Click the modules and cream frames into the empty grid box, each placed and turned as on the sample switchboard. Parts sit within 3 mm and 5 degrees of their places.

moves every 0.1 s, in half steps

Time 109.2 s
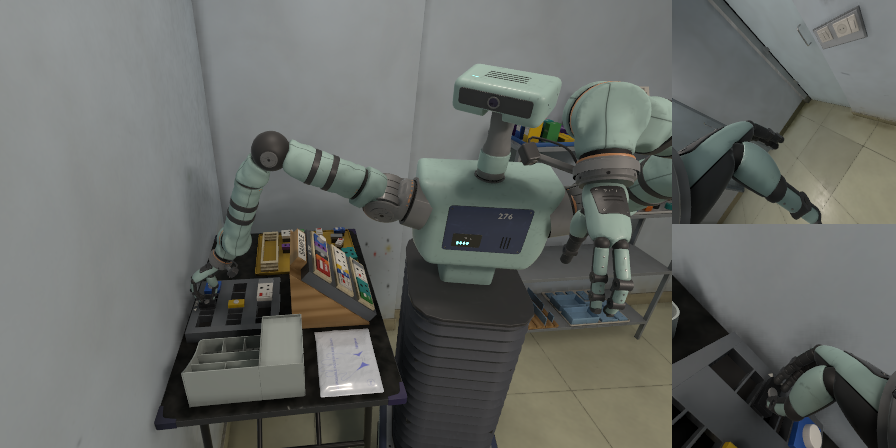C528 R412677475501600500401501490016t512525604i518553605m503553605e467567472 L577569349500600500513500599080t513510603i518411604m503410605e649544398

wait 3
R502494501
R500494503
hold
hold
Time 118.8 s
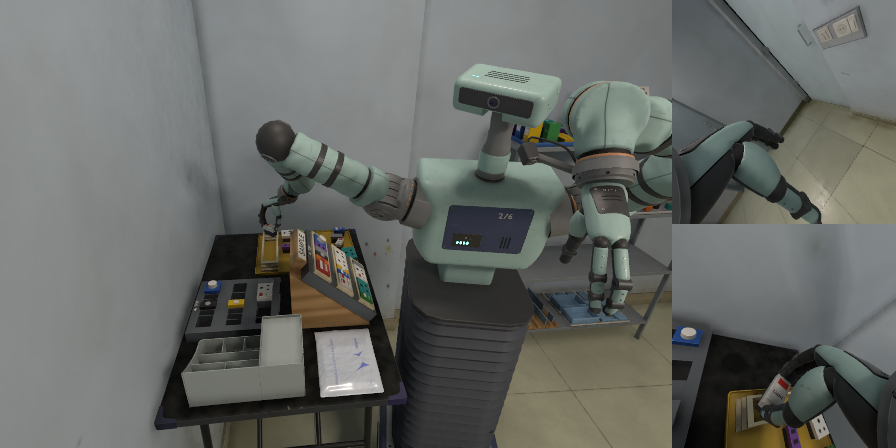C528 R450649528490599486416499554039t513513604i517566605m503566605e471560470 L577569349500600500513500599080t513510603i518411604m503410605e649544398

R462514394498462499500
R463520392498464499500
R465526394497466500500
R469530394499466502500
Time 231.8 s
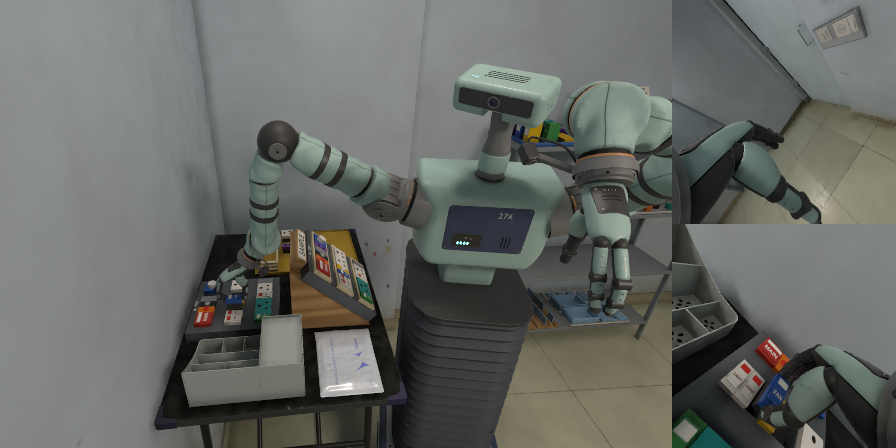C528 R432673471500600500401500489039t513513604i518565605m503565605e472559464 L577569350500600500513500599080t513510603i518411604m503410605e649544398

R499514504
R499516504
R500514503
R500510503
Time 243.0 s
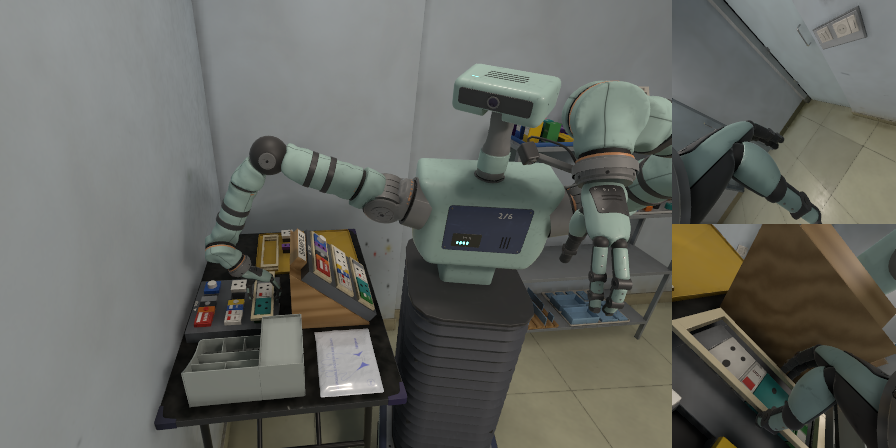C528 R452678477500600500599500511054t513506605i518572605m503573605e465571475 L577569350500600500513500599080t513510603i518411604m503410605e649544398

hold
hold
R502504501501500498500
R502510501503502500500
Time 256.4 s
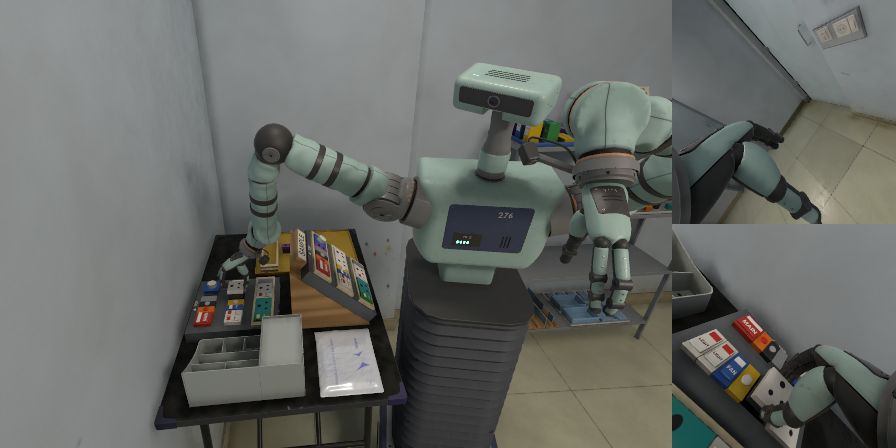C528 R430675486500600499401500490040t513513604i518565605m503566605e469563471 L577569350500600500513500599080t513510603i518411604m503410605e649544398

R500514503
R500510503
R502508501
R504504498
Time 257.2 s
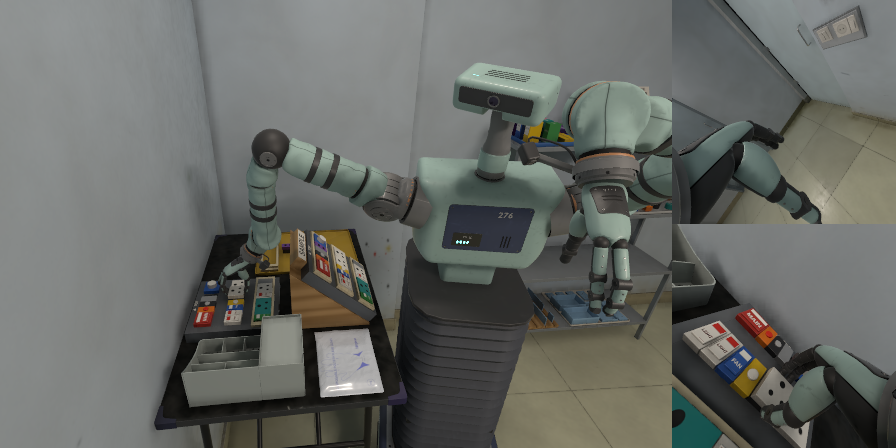C528 R430679486500600499401500490040t513513605i518565605m503565605e467567473 L577569349500600500513500599080t513510603i518411604m503410605e649544398

R503504500
R503502500
hold
hold
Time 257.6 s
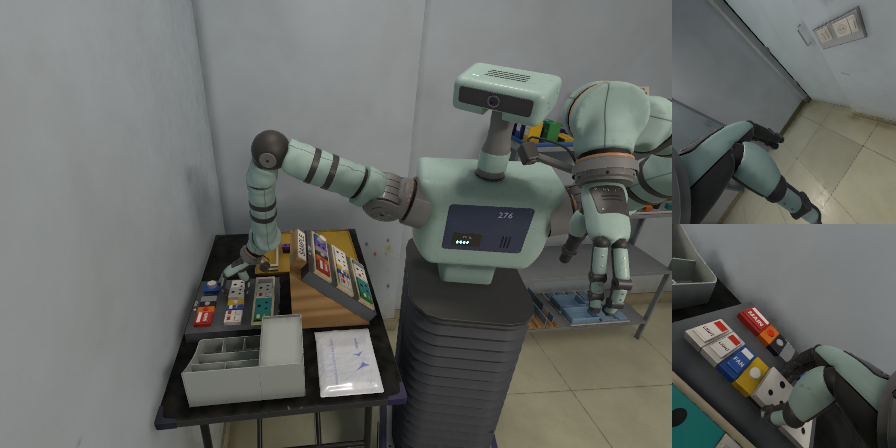C528 R430680486500600499401500490040t513513605i518565605m503565605e466567474 L577569350500600500513500599080t513510603i518411604m503410605e649544398

hold
R502504501t501528492i499482496m501490498
R502510501t503540485i499474492m501486496
R502512501t503542483i499472491m501485496
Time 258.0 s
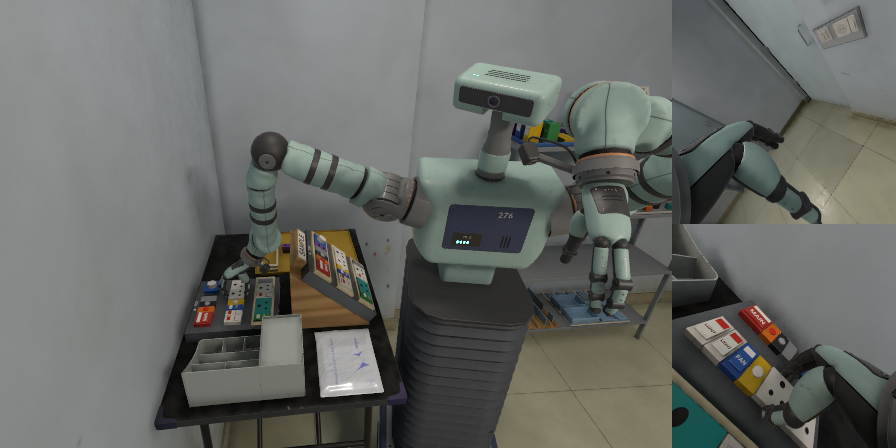C528 R430682486500600499401500490039t512514604i518565605m504566605e466568475 L577569349500600500513500599080t513510603i518411604m503410605e649544398

R502512501t504542482i499471491m500483495
R503514502
R502520501
R500520503
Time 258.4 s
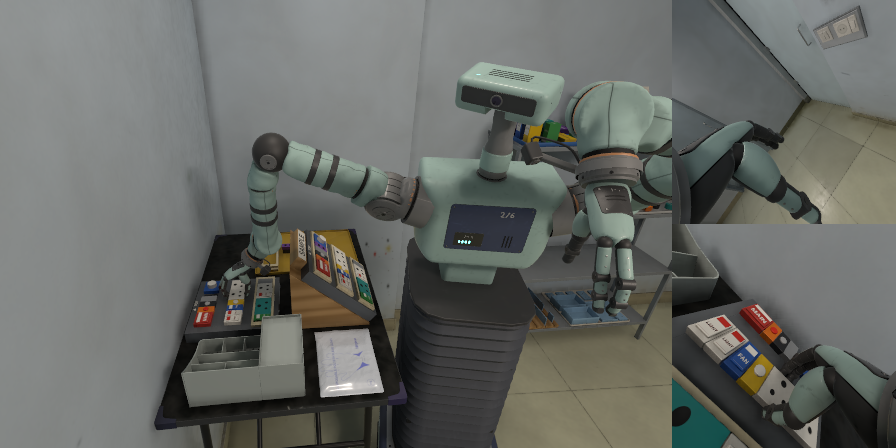C528 R430683486499600499400499490038t512514604i518565605m504565605e465570476 L578569350500600500513500599080t513510603i518411604m503410605e649544398

hold
R500508503
R500500503
R500500503
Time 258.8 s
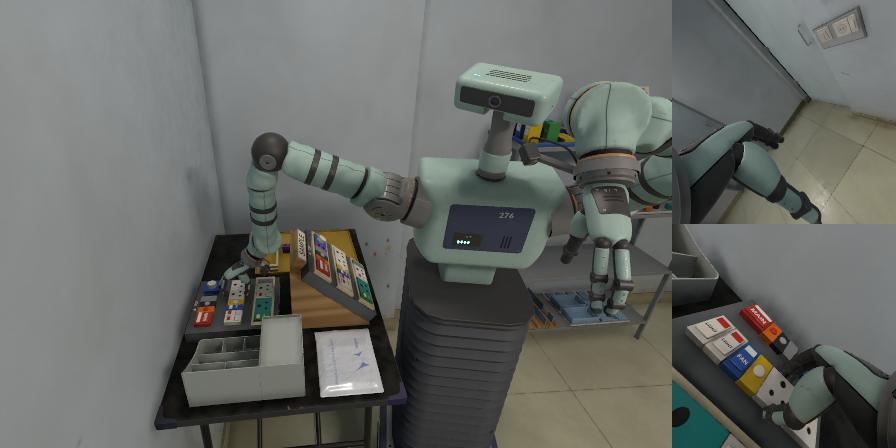C528 R430682486500600499401500490038t512514604i518564605m504565605e465569475 L578569349500600500513500599080t513510603i518411604m503410605e649544398

hold
R503500502
hold
Rt504533489i499478494m500488497
R502496504t501512498i500492499m500496499
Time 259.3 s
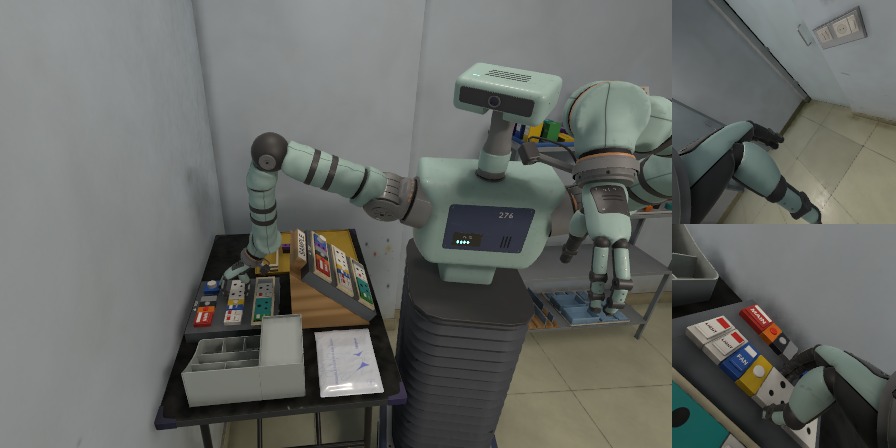C528 R430682486500600499401500490039t512514604i518564605m504565605e466569475 L577569350500600500513500599080t513510603i518411604m503410605e649544398

R502492504t500499500i500501500m500501500
R503492502t500499500i500501500m500501500
R503492502t499499500i500502500m500502500
R502492501t500499500i500502500m500502500
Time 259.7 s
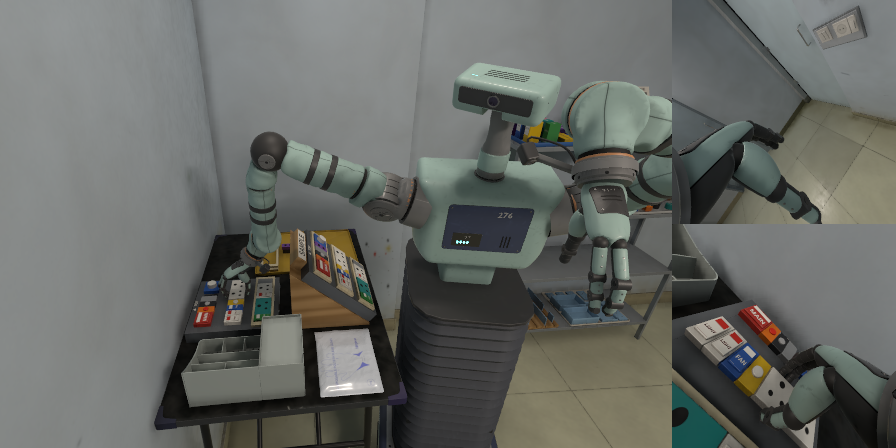C528 R430681486500600499401500490044t512511604i518567605m504567605e466568474 L577569350500600500513500599080t513510603i518411604m503410605e649544398

R502492501t500495500i500505500m500506500
R502488501t500493500i500508500m500507500
R502484501t500495500i499505500m500504500
R502476501t501498500i499501500m500501500
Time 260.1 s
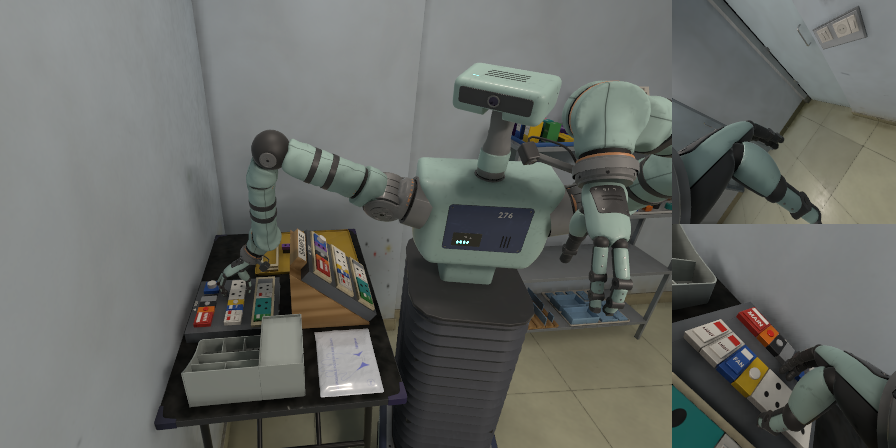C528 R430680486500600499401500490055t512505604i518573605m504573605e467567473 L577569350500600500513500599080t513510603i518411604m503410605e649544398

R503472502t501501500m500499500
R503480502
R502490501
hold
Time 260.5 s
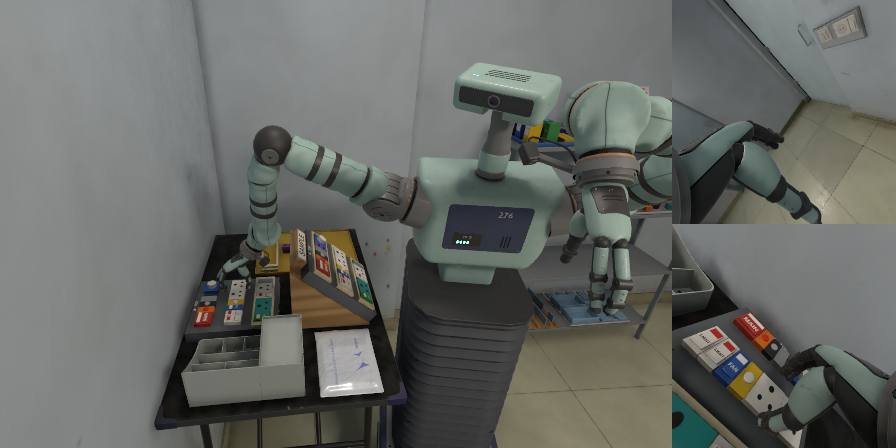C528 R430676486500600499401500490054t513506604i518572605m504572605e468564472 L577569350500600500513500599080t513510603i518411604m503410605e649544398

hold
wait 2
R503500500499500504500t500503500i500498500m500497500
R503502500501500506500t500509500i500492500m500492500
R502502501t500513500i500488500m500488500
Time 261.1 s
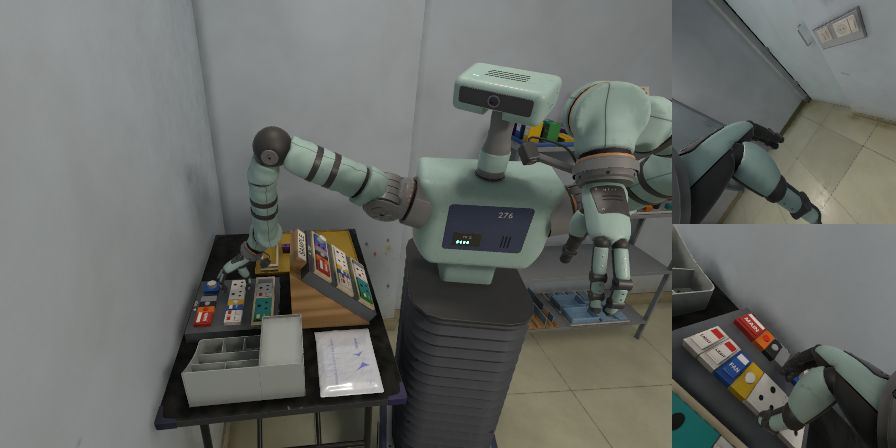C528 R430677486498600499401498490049t513509604i517570605m504570606e468565472 L577569350500600500513500599080t513510603i518411604m503410605e649544398

R502502501t500512500i500488500m500488500
R502502501t500510500i500488500m500488500
R503502502t500508500i500494500m500494500
R503504502t500503500i500495500m500495500
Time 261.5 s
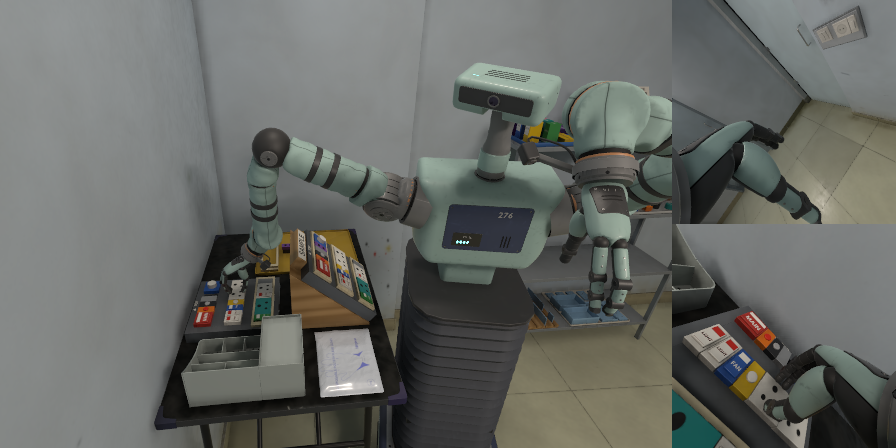C528 R430678486498600499401498490022t513521604i517556606m504556606e467566473 L577569350500600500513500599080t513510603i518411604m503410605e649544398

R502504501t500503500
R502506501t500503499i500495499m500497499
R502508501t501515495i500489496m500494497
R502508501t500502499i500498499m500499499
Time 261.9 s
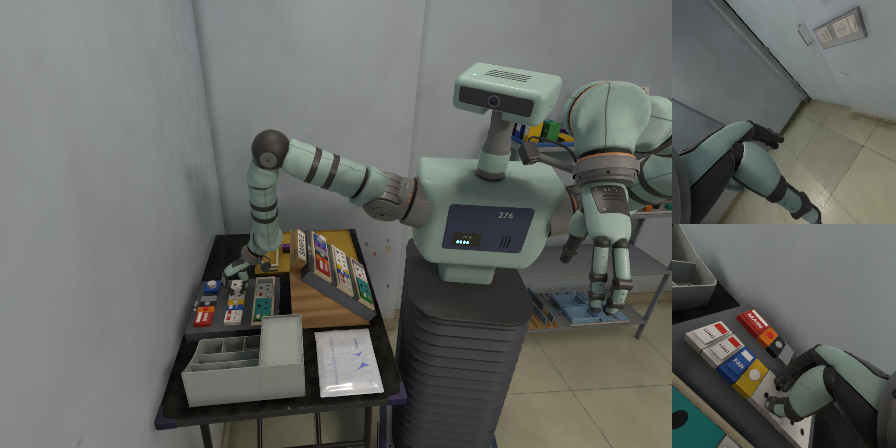C528 R431679486498600499401498490014t513525604i517550604m504552605e467567473 L577569350500600500513500599080t513510603i518411604m503410605e649544398

R500512503t500500501i500503501m500502501
R499512502
R499518502i500504501m500502501
R499522502t500503500i500498500m500499500
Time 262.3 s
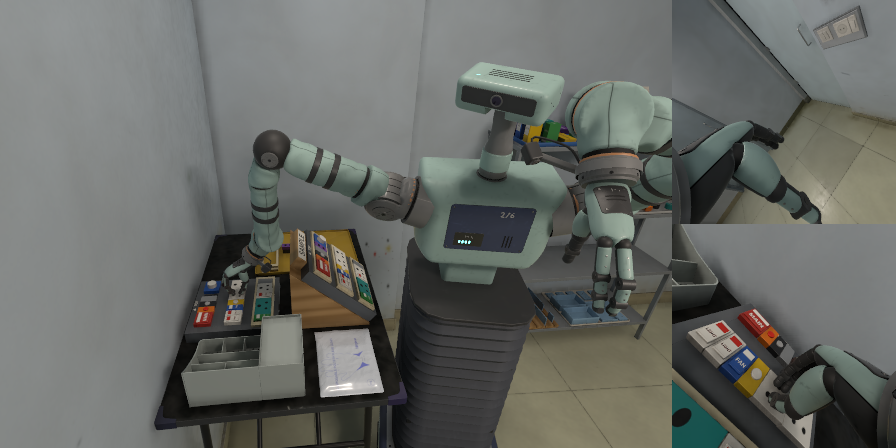C528 R431680485498600499401497490008t513530603i517549604m504551604e466568474 L578569350500600500513500599080t513510603i518411604m503410605e649544398

R498526503500500500500t501509497i500494498m500497499
Rt501505499i500496499m500498500
Rt500502499i500498499m500500501
R496514502t500500501i500500501m500502501
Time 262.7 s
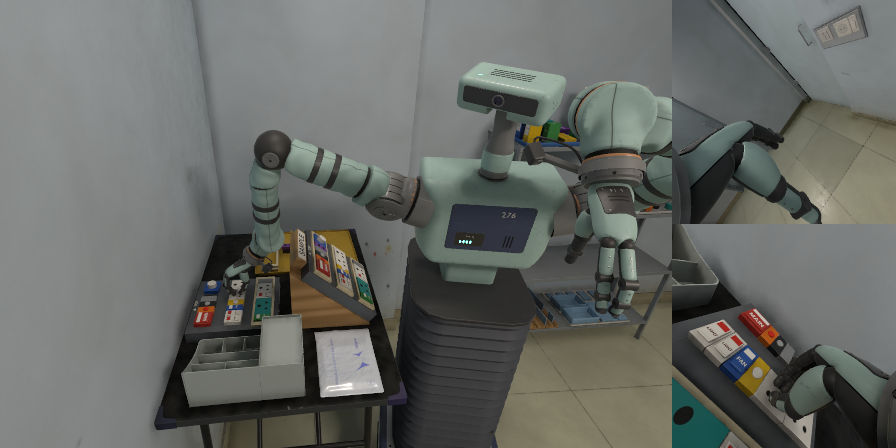C528 R431680485497600499401497490006t513531602i518549604m504550604e466568474 L579569349499600500513500599080t513510603i518411604m503410605e649544398

R496502502t500498501i500501501
R496496502t500498501i500502501m500503501
R498494503t500498501
R502494504i500502500
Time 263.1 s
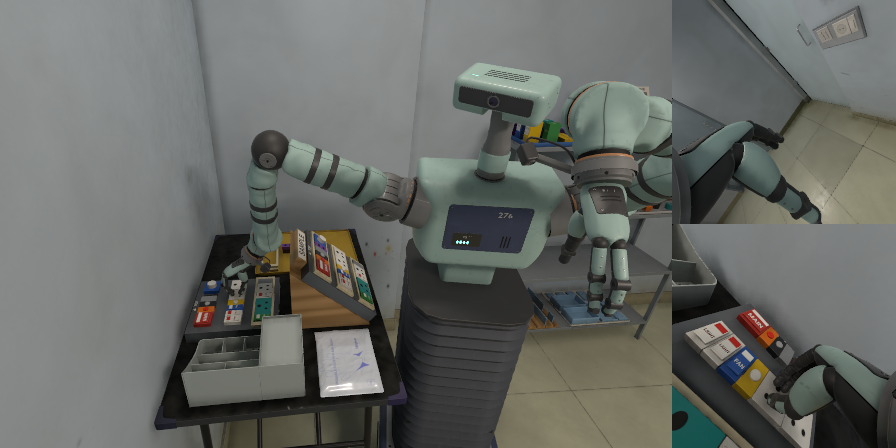C528 R430680485498600499401498490011t513528604i518551605m504552605e466567473 L577569349500600500513500599080t513510603i518411604m503410605e649544398

R503494502t499497501i500503500m500502500
Rt499496501
Rt500497500
Rt500499500
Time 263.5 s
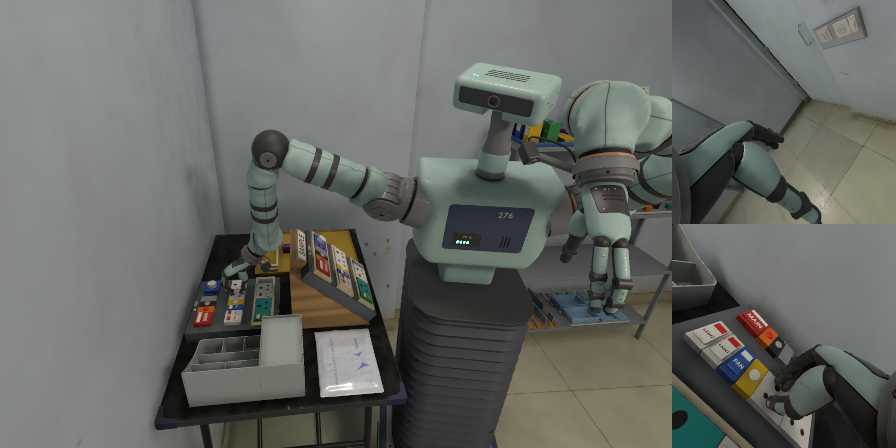C528 R430679486498600499401498490016t513525604i518554605m504554605e467567473 L577569350500600500513500599080t513510603i518411604m503410605e649544398

hold
R501490508t500496500i500504500m500504500
R502470527500500497500t500490500i500510500m500510500
R503452550501500496500t500485500i500515500m500515500
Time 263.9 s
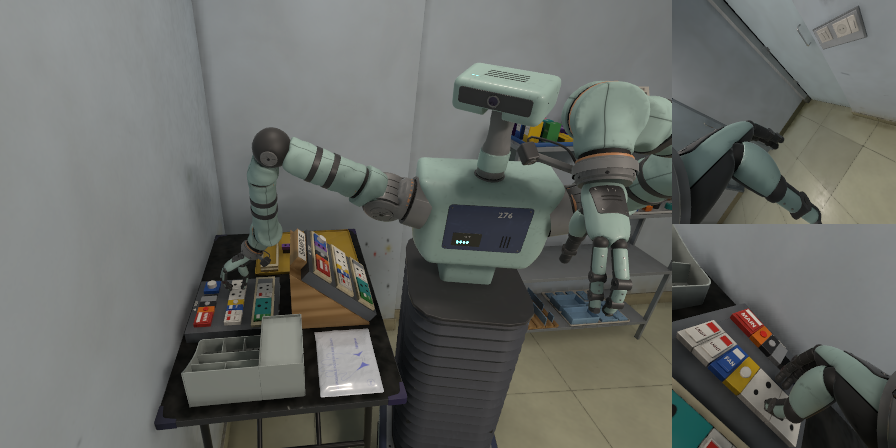C528 R430677488499600499401498490023t513522604i518557605m504557605e467565472 L577569350500600500513500599080t513510603i518411604m503410605e649544398

R505450576t500484500i500516500m500516500
R507454598
R509462612
R515470621
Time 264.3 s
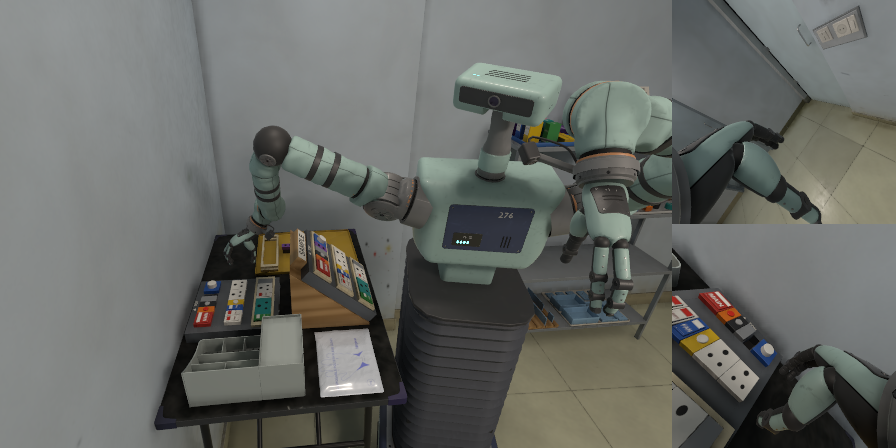C528 R432667511500600500401500490054t513506604i518573605m504573605e468565474 L577569350500600500513500599080t513510603i518411604m503410605e649544398

R522476624500498500500
R529482622
R539490619
R550498614
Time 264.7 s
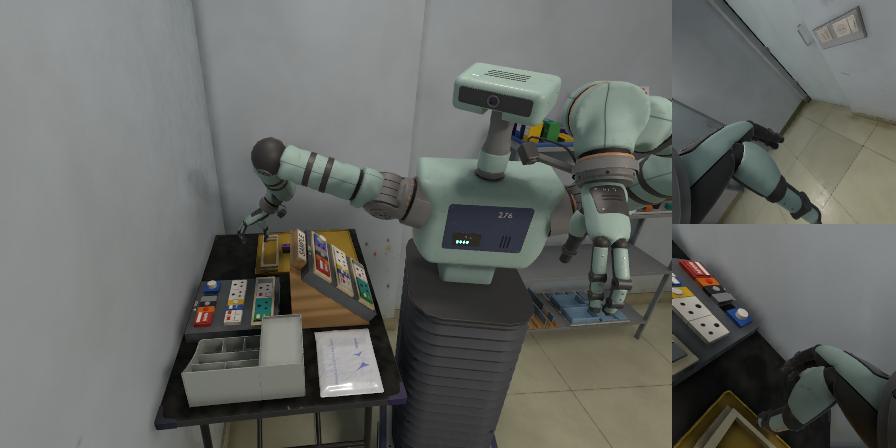C528 R438664537500600499401500489055t513506604i518573605m504573605e464575485 L577569350500600500513500599080t513510603i518411604m503410605e649544398

R561510608
R570522597
R573534582502498501500
R571546563
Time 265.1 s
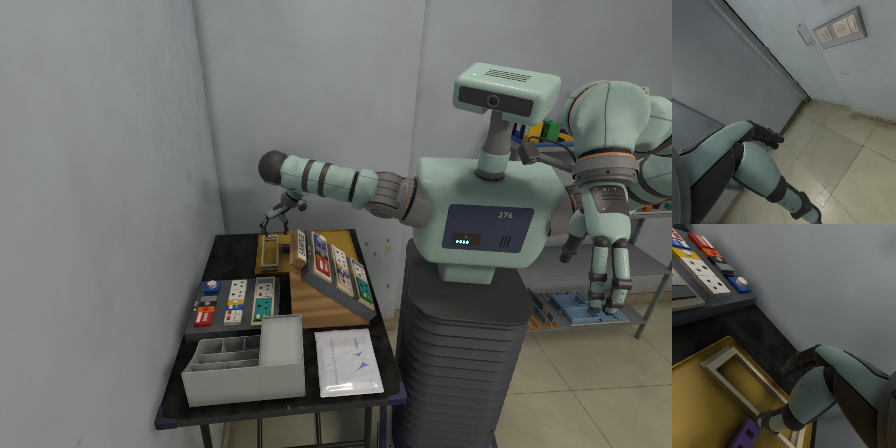C528 R453670557500600500401500488055t513506604i518573605m504573605e464588501 L577569350500600500513500599080t513510603i518411604m503410605e649544398

R557558540
R542560524
R522546511
R506532502
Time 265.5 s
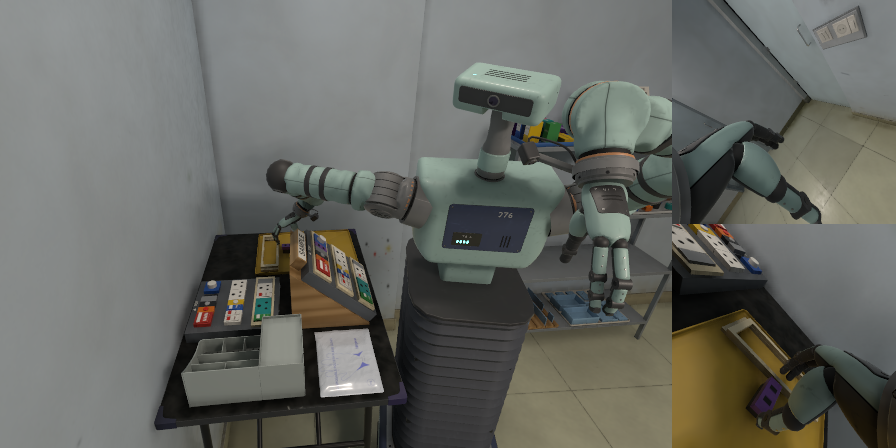C528 R460682562500600500401500488055t513506604i518573605m504573605e467598511 L577569350500600500513500599080t513510603i518411604m503410605e649544398

R501522498
R503514500
R502506501
hold
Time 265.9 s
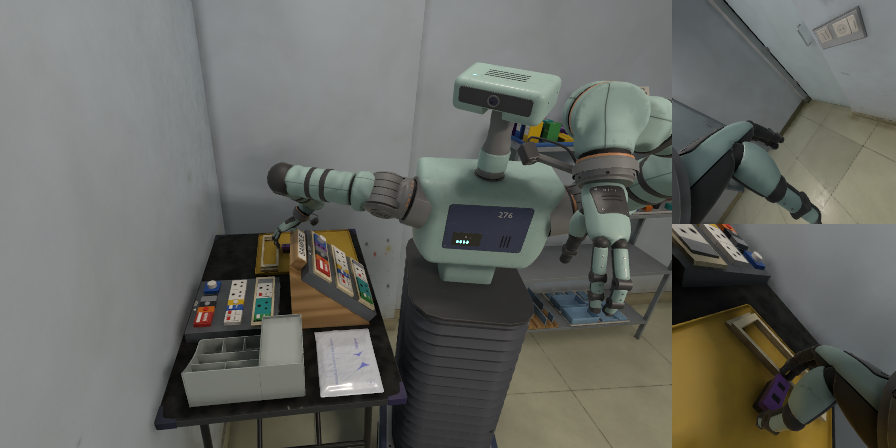C528 R460685562500600500401500488055t513506604i518573605m504573605e467600511 L577569350500600500513500599080t513510603i518411604m503410605e649544398

L503496502
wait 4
Rt500505500i500495500m500496500
Rt500506500i500494500m500495500
Rt500506500
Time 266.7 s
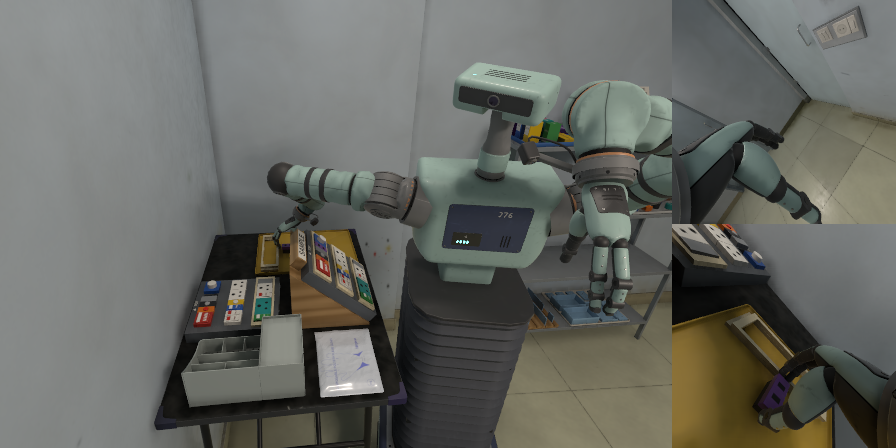C528 R460685562500600500401500488047t513510604i518569605m504570605e467600511 L577569350500600500513500599080t513510603i518411604m503410605e649544398

Rt500505500i500495500m500495500
Rt500504500i500495500m500495500
Rt500499500i500500501
Rt500502500i500499500m500501500
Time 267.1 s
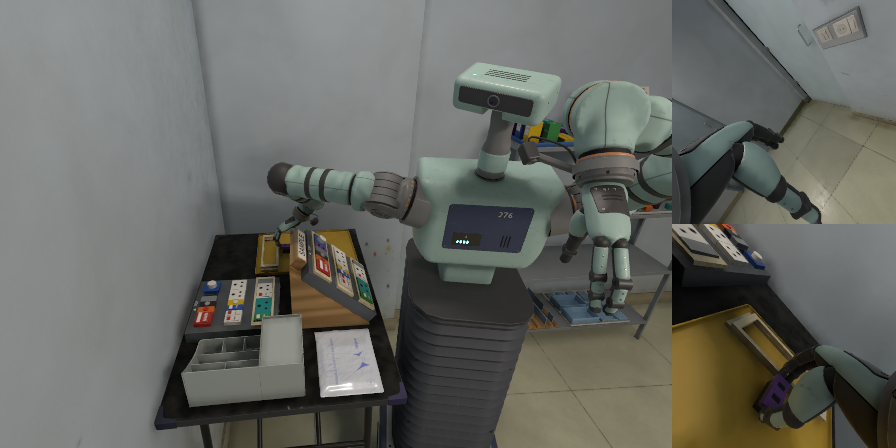C528 R460685562500600500401500488043t513511605i518567606m504566605e467600511 L577569350500600500513500599080t513510603i518411604m503410605e649544398

Rt501511499i500494500m500498500
Rt501520497i500488498m500496499
Rt502523495i500486497m500493498
R502494501t501521495
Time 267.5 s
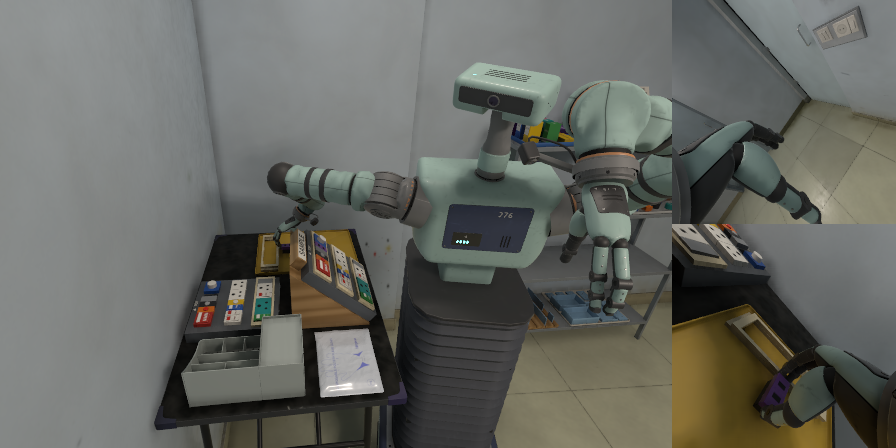C528 R460685562500600500401500488040t513514604i518566605m504566605e467600511 L577569350500600500513500599080t513510603i518411604m503410605e649544398

R502482501t502522495i499484497m500491498
R503472502
R503466502
R500456497
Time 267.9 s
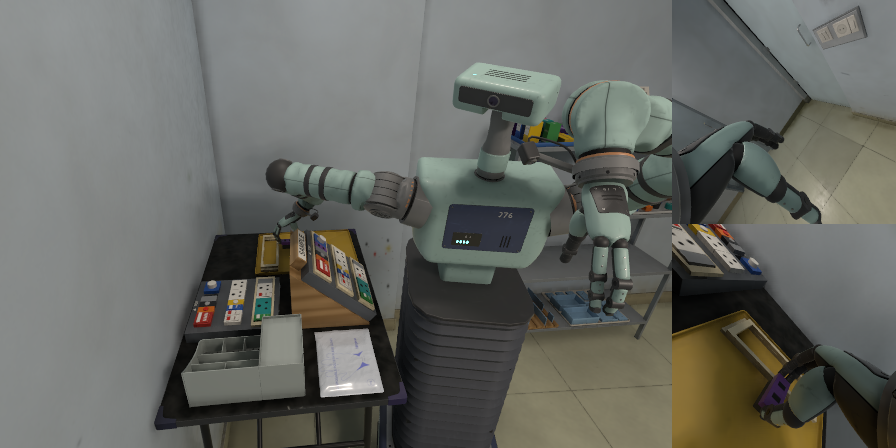C528 R460679562500600500401500488040t513513605i517565605m503566605e467597510 L577569350500600500513500599080t513510603i518411604m503410605e649544398

R491432486
R480412470
R469406452
R458408436
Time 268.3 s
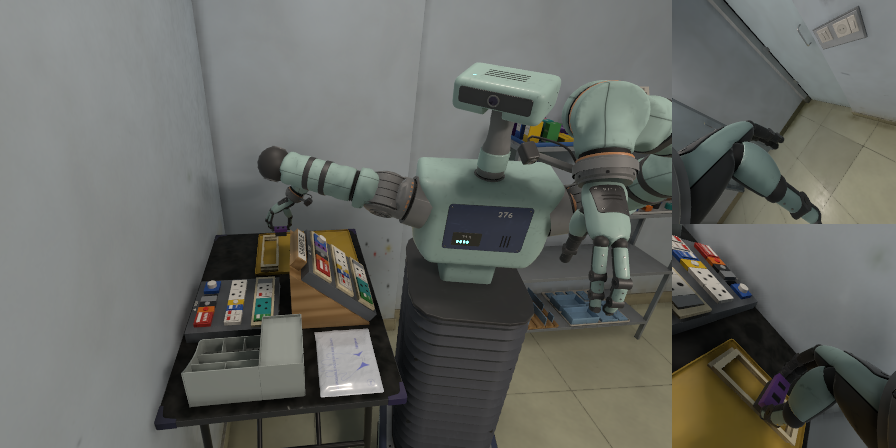C528 R455661553500600501401500488040t513513605i517565605m503566605e464585500 L577569350500600500513500599080t513510603i518411604m503410605e649544398

R447420423498500499500
R442434414
R438450406
R435462404
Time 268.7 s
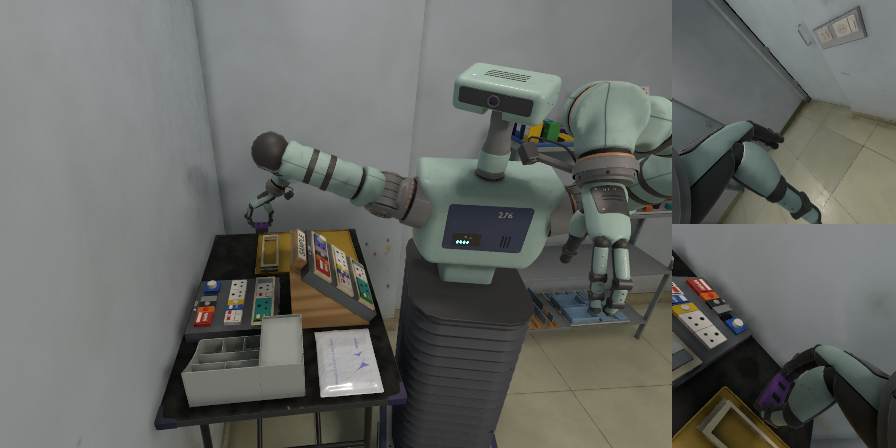C528 R441648533500600500401500488040t513513605i517565605m503566605e465570479 L577569349500600500513500599080t513510603i518411604m503410605e649544398

R433478403
R433496400499502502500
R434516401
R436530405
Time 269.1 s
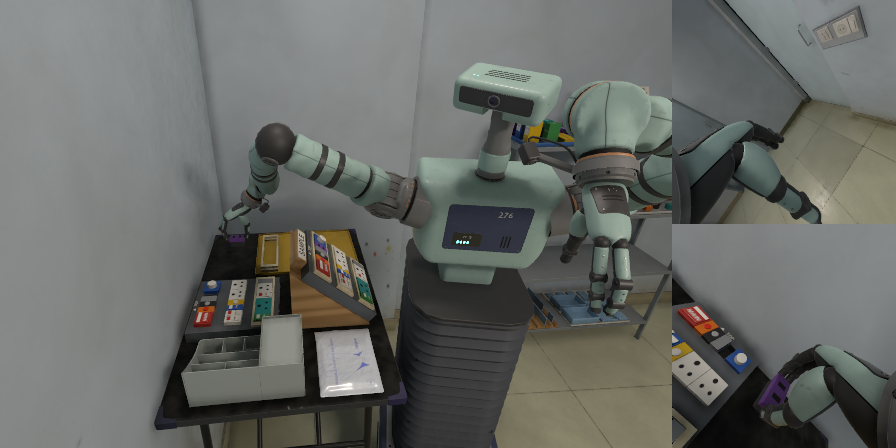C528 R426650511500600500401500489039t513513605i517565605m503566605e471561465 L577569349500600500513500599080t513510603i518411604m503410605e649544398

R438544409
R442556414
R450562423
R459560437t501523495i500485497
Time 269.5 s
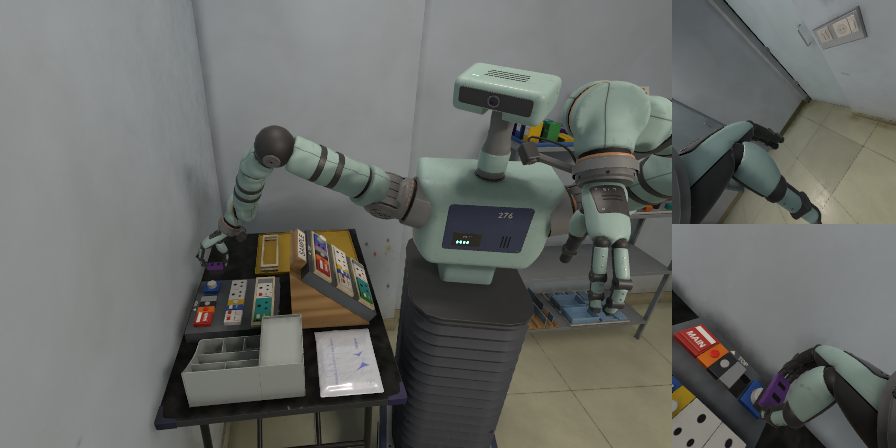C528 R414663492500600500401500489039t513513605i517565605m503566605e470562465 L577569350500600500513500599080t513510603i518411604m503410605e649544398

R469552454500500500500
R482540471
R492520487
hold
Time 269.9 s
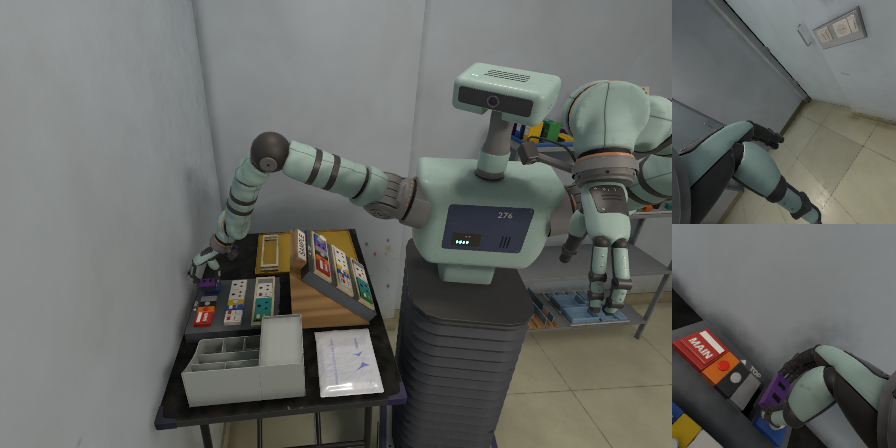C528 R410671486500600500401500489040t513513605i518565605m503566605e467567469 L577568350500600500513500599080t513510603i518411604m503410605e649544398

hold
hold
hold
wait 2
R503504502499500502500
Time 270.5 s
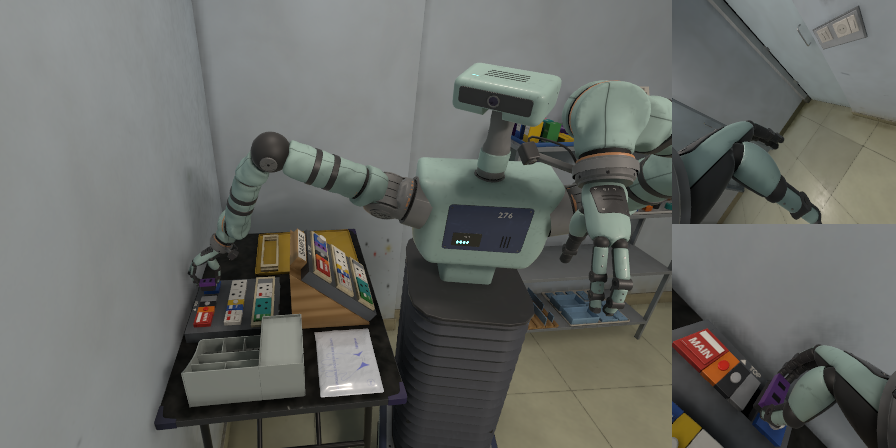C528 R410671487500600500401500489040t513513605i518565605m503566605e467567469 L577569350500600500513500599080t513510603i518411604m503410605e649544398

R505512504500502503500
R505518504
R503520502
R503518502
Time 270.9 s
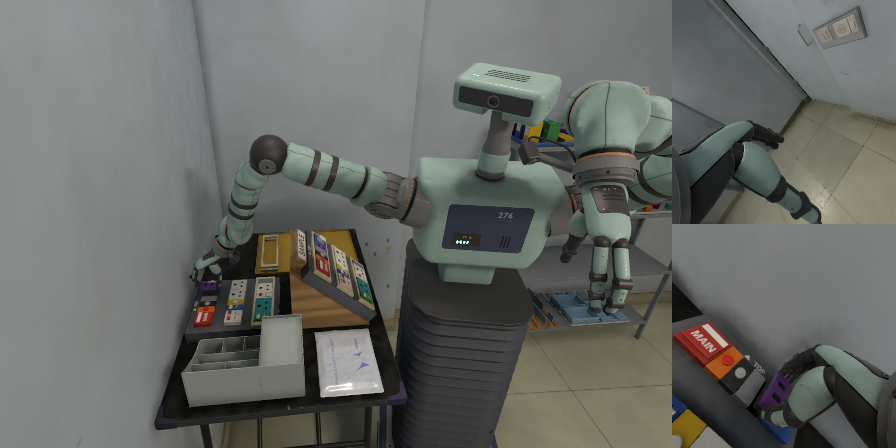C528 R410675487499600501400499490040t513513605i518565605m503566605e466569471 L577569350500600500513500599080t513510603i518411604m503410605e649544398

R502514501
R500510503
R502508501
R506504499
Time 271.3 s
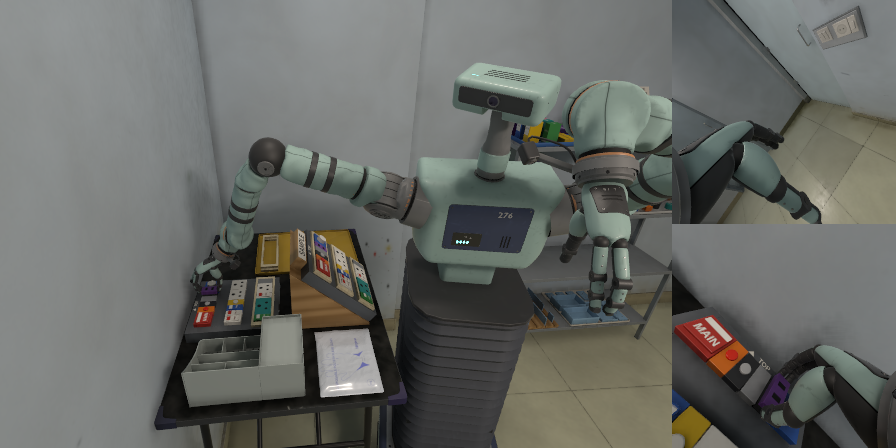C528 R410678487499600500400499490040t513513605i518565605m503566605e465572473 L577569350500600500513500599080t513510603i518411604m503410605e649544398

hold
R500498503
R497500508
R499502504
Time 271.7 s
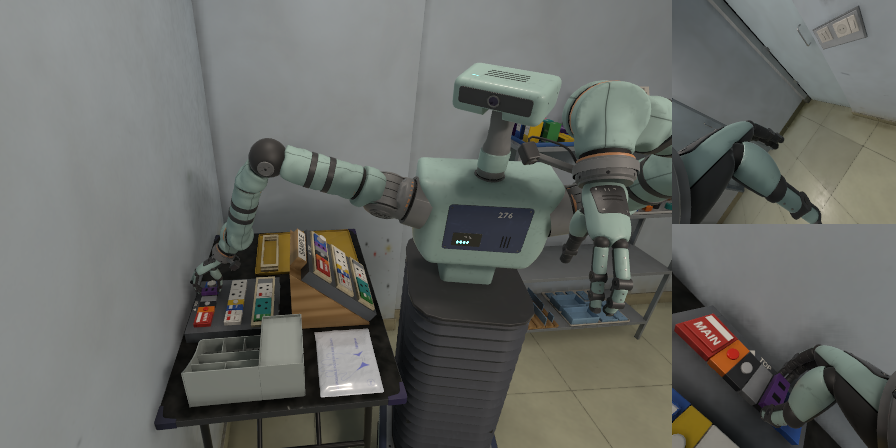C528 R410679487499600500400499490039t513513605i518565605m503566605e464572474 L577569349500600500513500599080t513510603i518411604m503410605e649544398

R504504501
hold
R502504501
hold
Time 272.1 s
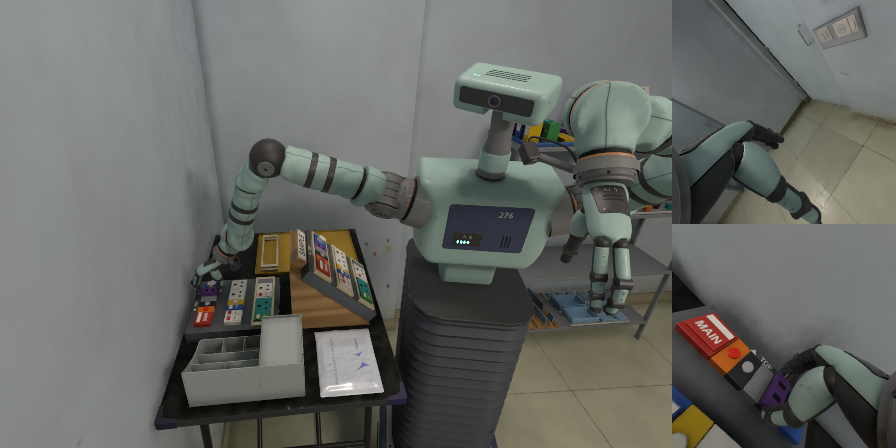C528 R410679487499600500400499490039t513513605i518565605m503566605e464572474 L577569350500600500513500599080t513510603i518411604m503410605e649544398

hold
R503508502t502527493i499483496m500491498
R503516502t503534489i499478494m500488497
R500518503t503535488i499477494
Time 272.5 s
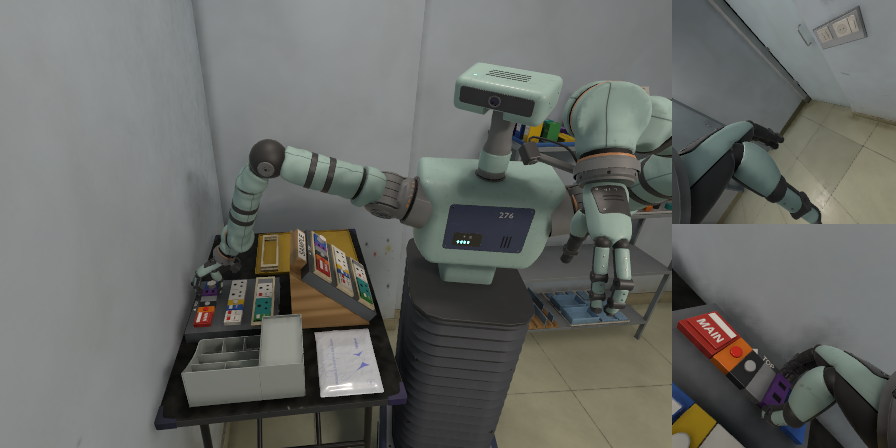C528 R410681487499600500400499490039t512514604i517565605m503566605e464574475 L577569349500600500513500599080t513510603i518411604m503410605e649544398

R502516504
R502520504
R500524503500500500500
R500524503
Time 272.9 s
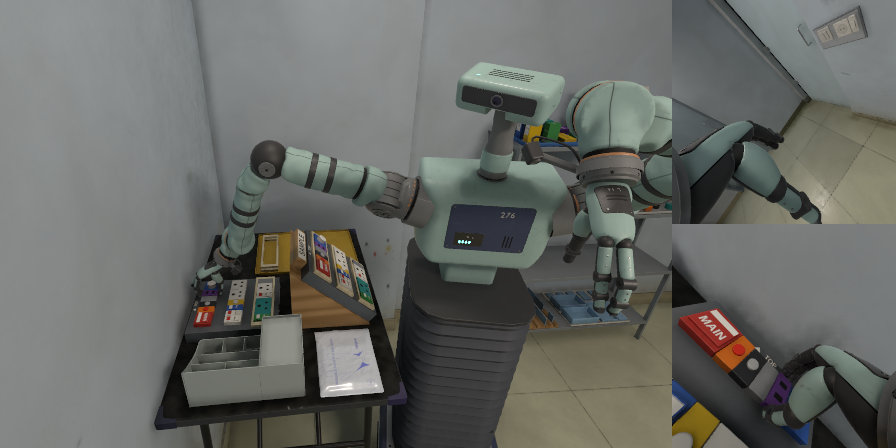C528 R410682486498600501401498490039t512514604i517565605m503566604e463575477 L578569350499600500513500599080t513510603i518411604m503410605e649544398

hold
R499508504
R501498506
hold
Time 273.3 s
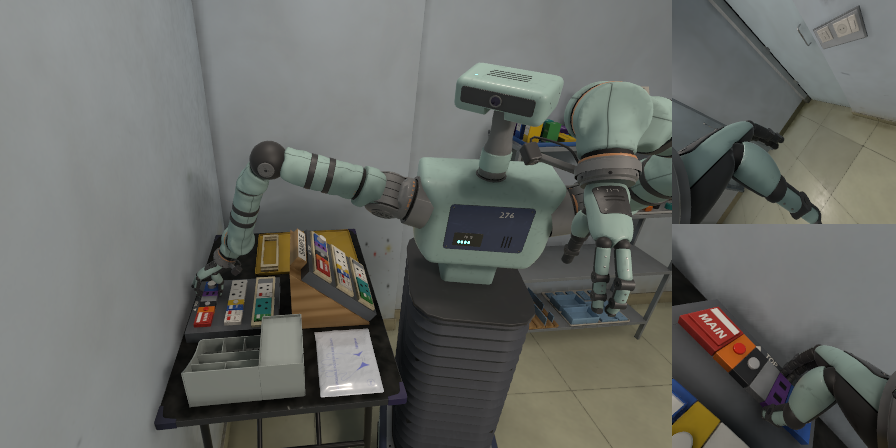C528 R411683487499600501401499490039t512514604i517565605m503566605e463575476 L578569349500600500513500599080t513510603i518411604m503410605e649544398

R500498503
hold
hold
Rt502527493i500483496m500491498
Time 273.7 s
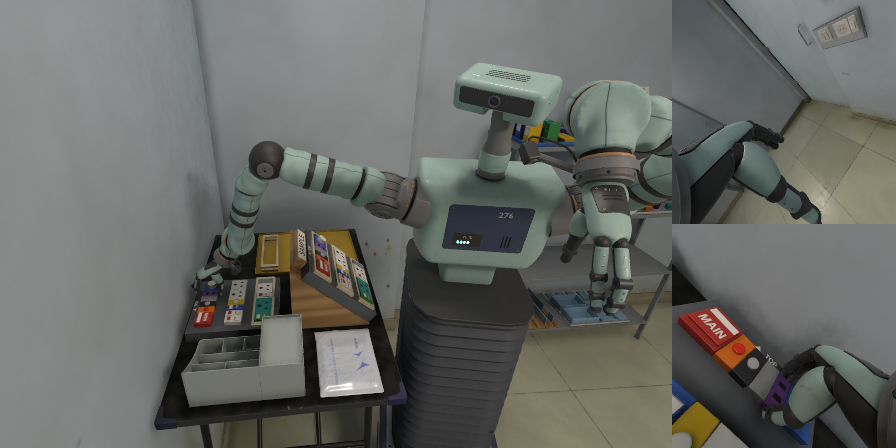C528 R410682487499600501401499490039t512514604i517565605m503565605e464574476 L577568350500600500513500599080t513510603i518411604m503410605e649544398

R500496503500500497500t501510499i500494500m500497500
Rt500499500i500501500m500501500
Rt500499500i500501500m500501500
R502494504t500499500i500502500m500502500
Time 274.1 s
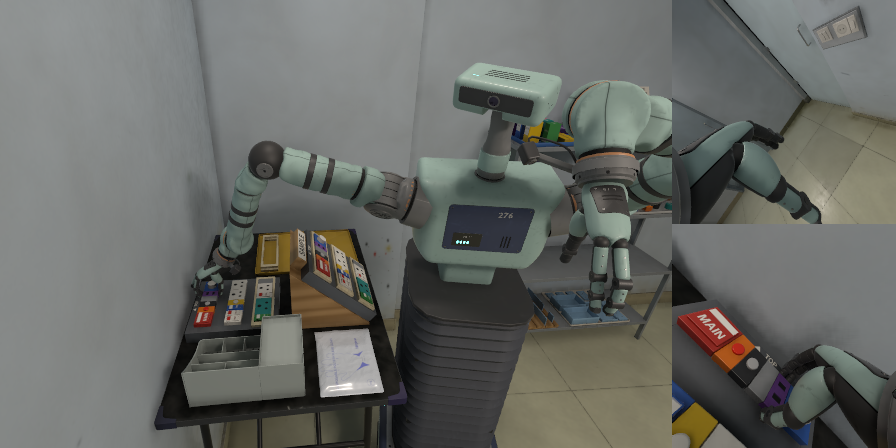C528 R410682487500600500401500490043t512511604i517566605m503567605e464574476 L577569349500600500513500599080t513510603i518411604m503410605e649544398

R503492502t500499500i500502500m500503500
R502484501t500494499i500506500m500506500
R502474501t500490499i500511500m500511500
R503468502t500488500i500513500m500513500
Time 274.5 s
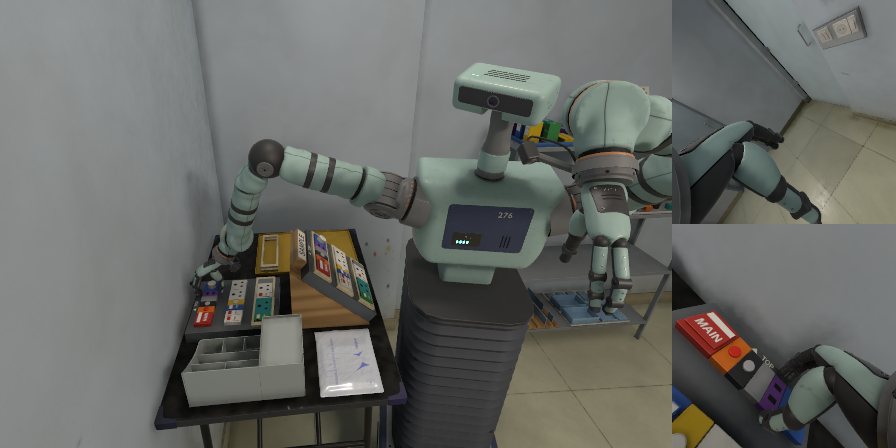C528 R410680487500600500400500490053t512506604i517572606m503573605e464572474 L577568350500600500513500599080t513510603i518411604m503410605e649544398

R502466504i500508500m500509500
R506472522m500503500
R511480543t500499500
R515488566
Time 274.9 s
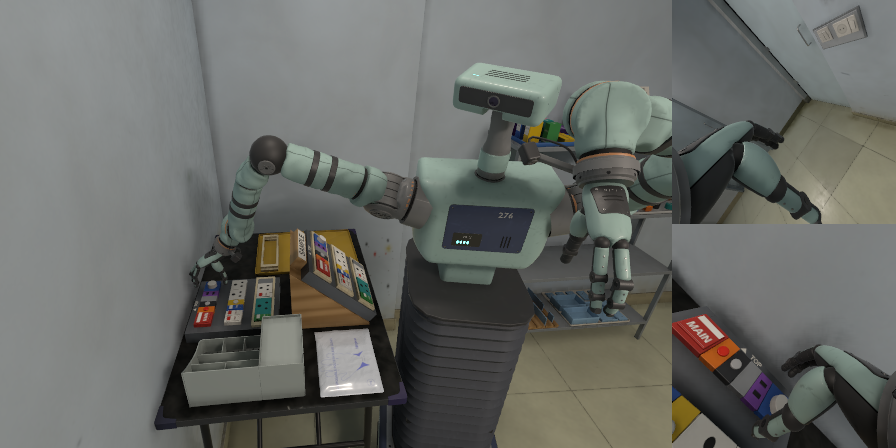C528 R411674491500600500400500490070t512498604i517580606m503581605e466570472 L577569349500600500513500599080t513510603i518411604m503410605e649544398

R521492586
R527494600
R533496610500498500500
R539498609
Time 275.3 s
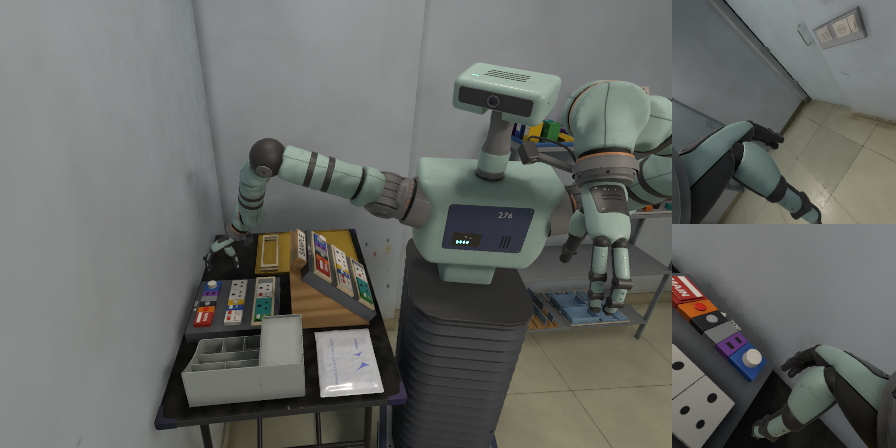C528 R417674512500600500401500489070t512498604i517580606m503580605e464574479 L577568350500600500513500599080t513510603i518411604m503410605e649544398

R543498607
R547498605
R551496605
R556496602
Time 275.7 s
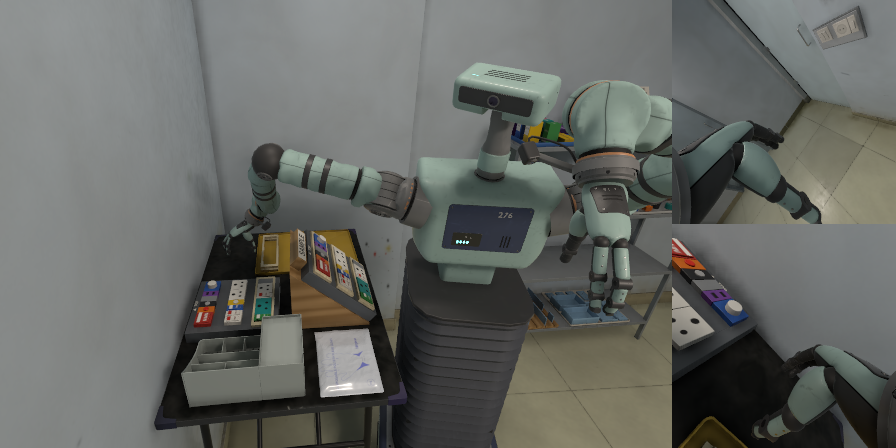C528 R426674535500600500401500489070t512498604i517580606m503580605e463580490 L577569350500600500513500599080t513510603i518411604m503410605e649544398

R561500595499498502500
R563506587
R560514577e511540556
R550536557
